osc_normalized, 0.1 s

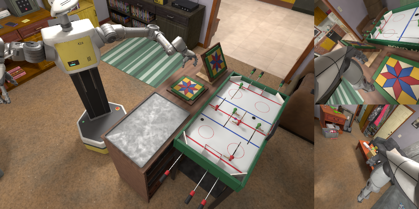R 375 -367 437, -1 0 -100, 91 -42 0, 104, tips 9 -10 133, 25 112 135, 7 113 135, -11 113 131. L 380 740 197, 0 -3 -100, -11 -99 3, 79, tips 11 -3 134, 26 -99 135, 7 -98 135, -10 -43 71. Base. Camera 1293 -21 1129, -56 30 -77, 46 89 0

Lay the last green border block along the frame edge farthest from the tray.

[0.000, 0.000, 0.000, 0.000, 0.000, 0.000, -1.00, 0.000, 0.000, 0.000, 0.000, 0.000, 0.000, 0.000, 0.000, 0.000, 0.000, 0.000, 0.000, -0.024, -0.053, -0.036, 0.020, 0.004, -0.011, -0.53, 0.000, 0.000, 0.000, 0.000, 0.000, 0.000, 0.000, 0.000, 0.000, 0.000, 0.000, 0.000, 0.000, 0.000, 0.000]
